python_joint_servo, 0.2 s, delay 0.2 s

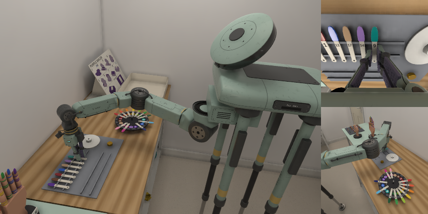R joints 28 96 -92 71 -78 95 45, 811 85 31, -14 1 -99, -2 -100 0, 11. Torso joints 617. Base. Camera 358 928 853, 7 -86 -50, -99 -12 7
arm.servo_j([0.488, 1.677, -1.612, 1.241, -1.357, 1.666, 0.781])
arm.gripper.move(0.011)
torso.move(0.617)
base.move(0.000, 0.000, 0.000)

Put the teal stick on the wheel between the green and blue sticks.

arm.servo_j([0.595, 1.749, -1.561, 1.341, -1.290, 1.696, 0.986])
arm.gripper.move(0.009)
